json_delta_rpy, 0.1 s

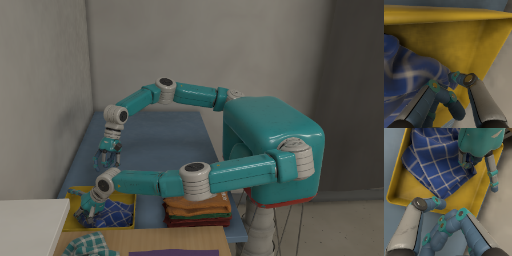R 625 -65 137, 23 30 -93, 86 -51 4, 30, tips 0 -13 120, -17 0 77, 0 30 123, 12 0 97. L 714 49 30, 48 -33 -81, 75 64 19, 1, tips 0 6 121, -17 0 79, 0 -9 123, -98 0 106. Base. Camera 607 1088 786, -24 -89 -38, -97 24 4

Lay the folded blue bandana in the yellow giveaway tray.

{"right": {"position": {"x": 0.5, "y": 1.8, "z": -2.3}, "rotation": {"roll": 0.1, "pitch": 0.2, "yaw": 0.0}, "grip": 0.23}, "left": {"position": {"x": 0.9, "y": 1.5, "z": 1.2}, "rotation": {"roll": 0.0, "pitch": 0.0, "yaw": 0.2}, "grip": 0.00}}
